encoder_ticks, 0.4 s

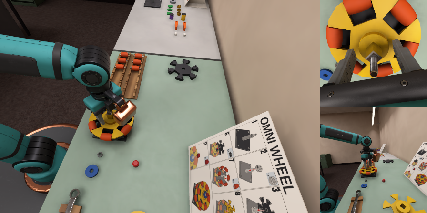R joints -11 -21 127 0 74 51, 424 72 78, 0 0 -100, 64 77 0, 64. Camera 590 -260 581, 3 60 -80, 100 2 5
1921,1810,3494,2049,2887,2625,64

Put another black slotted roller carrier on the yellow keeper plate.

1881,1836,3374,2049,2980,2671,64
